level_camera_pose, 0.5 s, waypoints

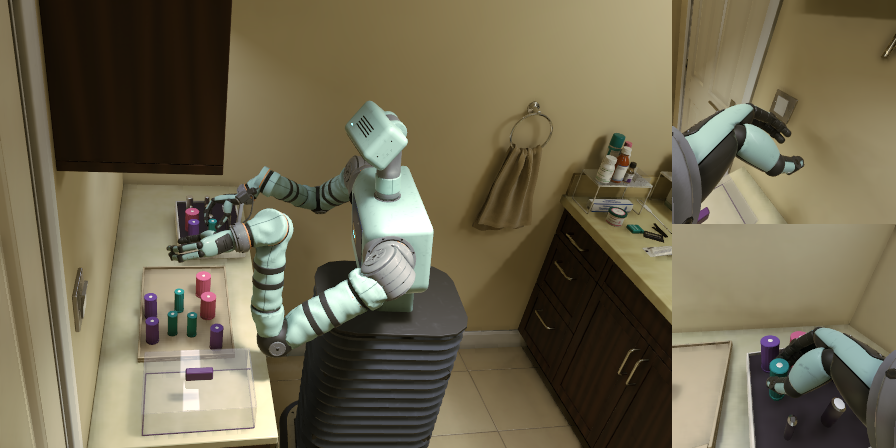R -217 1061 1594, -29 76 -58, -92 -5 39, 19, tips 12 23 104, 18 54 105, 3 55 105. L -220 801 1105, -92 33 21, 26 11 96, 31, tips 13 -17 104, 18 -61 105, 4 -61 105. Base. Camera 2013, 8 53 84, 99 -14 0
R446765649471576442408495539019t500500500i500500500m500500500 L445700526408533521526511596031t500500500i500500500m500500500 B500500500

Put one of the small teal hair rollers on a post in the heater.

R446766649471576442408495539005t501506499i500495499m500497499
